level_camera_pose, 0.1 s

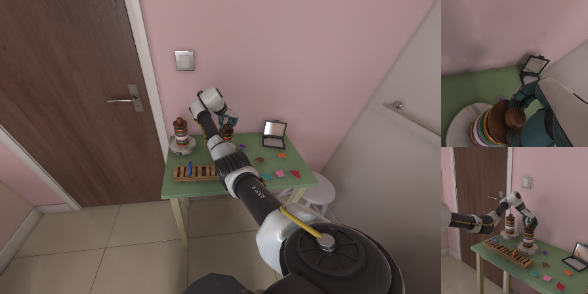R 48 473 692, 1 100 0, 74 -1 67, 29, tips 7 28 122, 24 72 124, 6 72 124, -10 42 57, -22 42 51. Head -41 38. Camera 650, 3 66 75, 100 -4 0
R512618423501600500574499567029t500500500i500500500m500500500r500500500l500500500 E500500

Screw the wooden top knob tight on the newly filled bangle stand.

R512615423501600500573499568089t508465500i500529499m501528499r500499505l500499504
